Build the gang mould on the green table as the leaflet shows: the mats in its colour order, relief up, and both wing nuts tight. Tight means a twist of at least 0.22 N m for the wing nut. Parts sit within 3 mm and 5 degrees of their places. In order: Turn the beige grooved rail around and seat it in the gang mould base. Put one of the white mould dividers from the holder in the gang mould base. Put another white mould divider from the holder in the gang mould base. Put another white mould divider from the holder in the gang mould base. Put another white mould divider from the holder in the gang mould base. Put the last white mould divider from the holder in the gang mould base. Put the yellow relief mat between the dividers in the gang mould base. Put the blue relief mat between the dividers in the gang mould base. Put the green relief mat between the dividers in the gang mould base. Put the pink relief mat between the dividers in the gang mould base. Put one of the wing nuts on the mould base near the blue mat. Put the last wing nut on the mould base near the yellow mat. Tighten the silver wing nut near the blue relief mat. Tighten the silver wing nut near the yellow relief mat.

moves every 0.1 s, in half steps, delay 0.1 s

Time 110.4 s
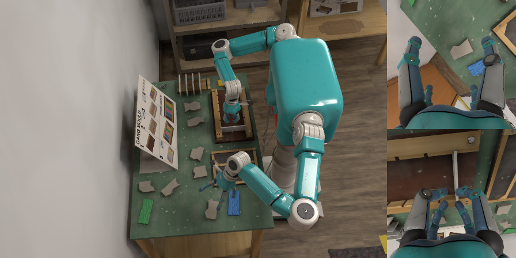C555 R505855511490599490422486439025t500481623i519500623m500519623r482500623e502813587 L488842402457589482496518598126t500573623i573500623m500427623r427500623e562801361

R461472587477544531500
R458476593475548527500
R455478598474552523500
R451482602480554516500
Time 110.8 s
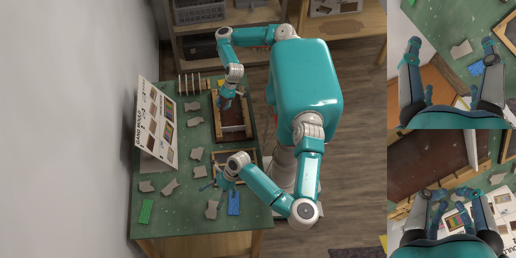C555 R495849531465592481412461474025t500481623i519500623m500519623r482500623e510814611 L488842402457589482496518598126t500573623i573500623m500427623r427500623e562801361

R450488606483554508500
R446496609486556498500e560490584
R446504609489556489500e554484568
R445510605492554479500
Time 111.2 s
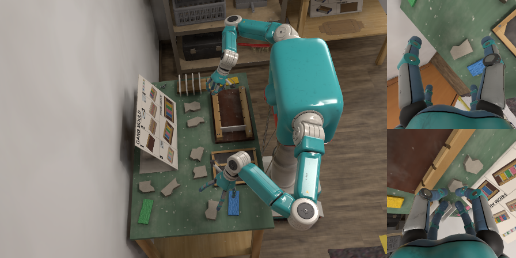C555 R483848554458590488410460516025t500481623i519500623m500519623r482500623e522812630 L488841402457589482496518598126t500573623i573500623m500427623r427500623e562801361

R449516598494552468500
R450518592496548464500
R453522586498546462500
R460520577500540464500
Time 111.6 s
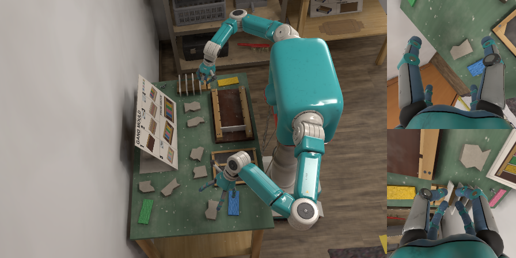C555 R472853575480598496415485551025t500481623i519500623m500519623r482500623e526810634 L488841402457589482496518598126t500573623i573500623m500427623r427500623e562801361

R467518564503534470500
R475522547504526477500
R483530530502518484500
R492532517
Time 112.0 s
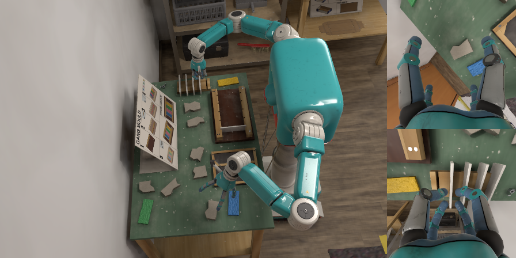C555 R467859586498600499426499567025t500481623i519500623m500519623r482500623e524811632 L488842402457589482496518598126t500573623i573500623m500427623r427500623e562801361

R499528506502502498500
R502516502
hold
hold
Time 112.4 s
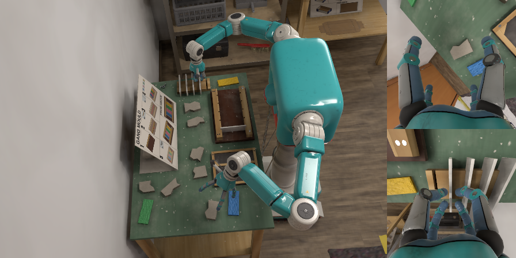C555 R467863587499600500426499568025t500481623i519500623m500519623r482500623e524813631 L488841402457589482496518598126t500573623i573500623m500427623r427500623e562801361

hold
R502512500
R504528500
R504534500
R502528500500502500500
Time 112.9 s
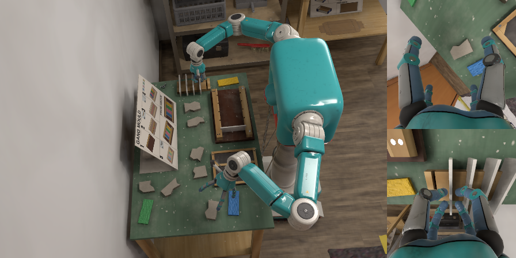C555 R467867587499600500426499568025t500481623i519500623m500519623r482500623e525815631 L488841402457589482496518598126t500573623i573500623m500427623r427500623e562801361

R502516498
hold
hold
Rt500504500i496500500m500497500r503500500
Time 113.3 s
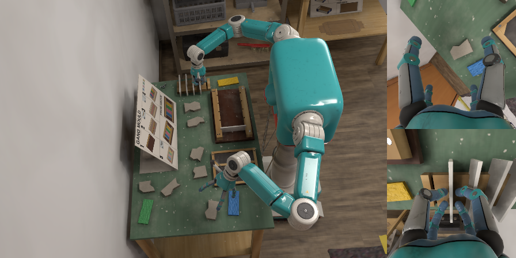C555 R467871587499600500427499568025t500481623i519500623m500519623r482500623e525817631 L488841402457589482496518598126t500573623i573500623m500427623r427500623e562801361

Rt500505500i495500500m500496500r504500500
Rt500505500i495500500m500496500
Rt500505500i494500500m500496500r504500500
Rt500505500i494500500m500496500r504500500
Rt500505500i494500500m500496500r504500500
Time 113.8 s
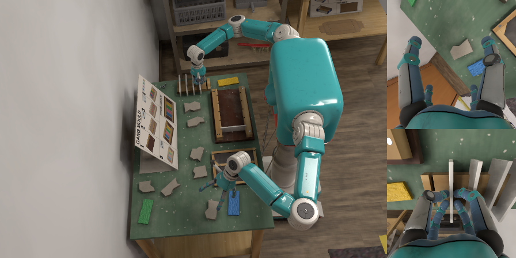C555 R467871587499600500427499568013t500488624i512500624m500514623r486500623e525816631 L488841402457589482496518598126t500573623i573500623m500427623r427500623e562801361

Rt500500499i499500499m500495500r505500500
Rt500501499i497500499m500496500r503500500
Rt500514492i480500488m500483490r517500490
Rt500525484i466500474m500471477r529500477
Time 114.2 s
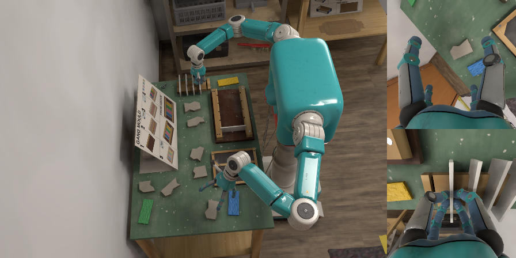C555 R467870587499600500427499568010t500488623i512500624m500512624r489500624e525816631 L488841402457589482496518598126t500573623i573500623m500427623r427500623e562801361

Rt500527479i463500466m500466469r534500469
Rt500524482i466500470m500469474r531500473
Rt500523483i467500472m500471475r530500475
Rt500522484i468500473m500471476r529500476
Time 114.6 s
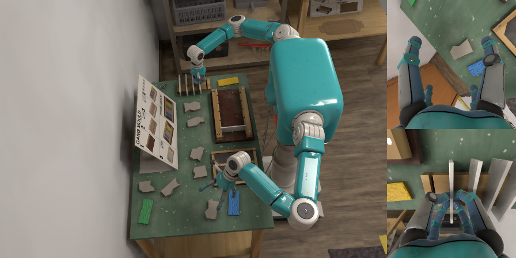C555 R467871587499600500427499568005t500491622i509500623m500510622r491500622e525816631 L488841402457589482496518598126t500573623i573500623m500427623r427500623e562801361

hold
R502494500t500522485i468500474m500472477
R502476500
R500454502
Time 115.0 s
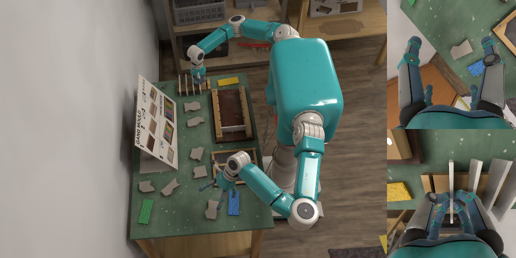C555 R467870587499600500427499568005t500491622i509500623m500510622r491500622e525816631 L488842402457589482496518598126t500573623i573500623m500427623r427500623e562801361

R500438500t500521485r528500477
R502432500500498500500i469499475
R507432489498492504500t500521486m500473478r527499478e499466510
R516440478497484512500i469499476r527499478
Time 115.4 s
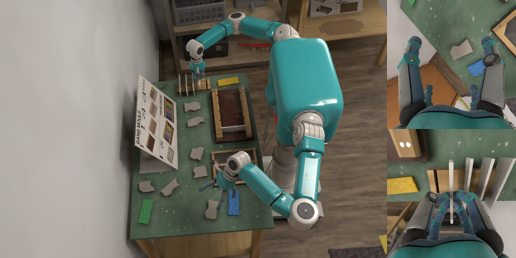C555 R467857587499600500426499567005t500491622i509500623m500510622r490500622e524809632 L488842402457589482496518598126t500573623i573500623m500427623r427500623e562801361

R529454456498472522500r527499478
R541468439499462530500
R548474428500454536500
R552474422502450538500t500520486i470499477m501473479r527499479
